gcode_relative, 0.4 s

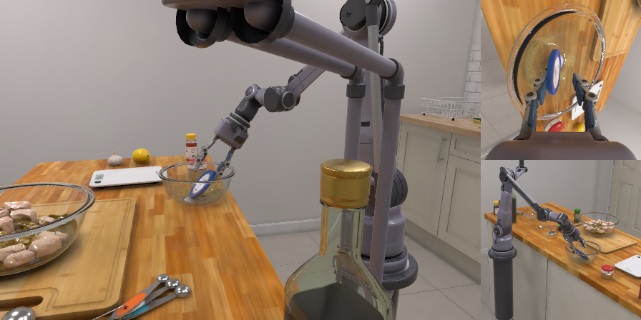R 451 -62 83, 41 41 -82, 58 58 58, 45. Camera -135 676 352, 53 -81 -25, -84 -54 0

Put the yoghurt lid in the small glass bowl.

G91 G1 X-7.7 Y-7.7 Z18.4 A-1.0 B0.6 C0.5 S45.2
